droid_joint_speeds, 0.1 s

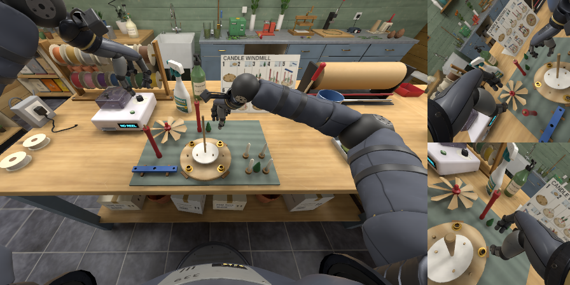R joints 81 32 -75 104 57 -76 59, 571 -44 144, -3 11 -99, 97 25 0, 38, tips 15 20 124, 24 73 126, 7 73 125, -10 40 66, -21 39 60. L joints 95 51 -63 100 87 -85 20, 549 201 310, 0 0 -100, -86 50 0, 38, tips 15 -20 125, 24 -73 125, 6 -73 125, -10 -40 66, -21 -39 60. Torso joints 715. Base. Head -3 49. Camera 128 -5 524, 66 -3 -75, -5 -100 0

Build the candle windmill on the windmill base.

[-0.03, -0.47, -0.15, -0.90, -0.12, 0.26, -0.54, 0.61, 0.000, 0.000, 0.000, 0.000, 0.000, 0.000, 0.000, 0.000, 0.000, 0.000, 0.000, 0.000, 0.000, 0.000, 0.000, 0.01, -0.01, 0.00, 0.00, 0.00, 0.00, 0.01, 0.61, 0.000, 0.000, 0.000, 0.000, 0.000, 0.000, 0.000, 0.000, 0.000, 0.000, 0.000, 0.000, 0.000, 0.000, 0.000, 0.000, 0.000, 0.000, 0.00, 0.00, 0.00]
